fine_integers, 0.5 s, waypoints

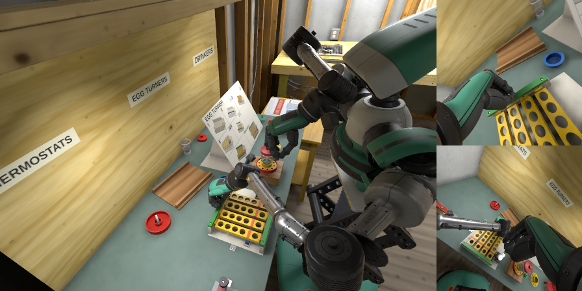R 328 157 354, 0 0 -100, 99 -13 0, 0, tips 14 39 121, 22 50 125, 4 49 125, -13 51 122, -28 53 109. L 508 103 76, -1 0 -100, -96 27 1, 0, tips 14 -46 123, 22 -53 125, 4 -50 125, -12 -51 121, -27 -53 109. Base. Camera 397 648 754, 16 -79 -60, -99 -15 -7
32786,15706,35426,23570,20722,52,0,1413,3884,12122,2237,4985,12516,385,4892,12460,-1278,5112,12172,-2773,5282,10938,50818,10278,7618,18893,-25036,-69,0,1430,-4639,12328,2167,-5283,12544,431,-5041,12495,-1212,-5088,12148,-2723,-5325,10902,0,0,0

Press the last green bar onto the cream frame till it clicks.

32779,15712,35391,23569,20724,46,0,1680,5710,11368,2030,3750,11949,482,4353,12130,-1279,5079,12173,-2786,5266,10871,50886,10215,11204,18891,-25035,-68,0,1436,-3786,12425,2243,-5898,12663,373,-5539,12586,-1312,-5838,12248,-2923,-5925,11052,9,-8,-1
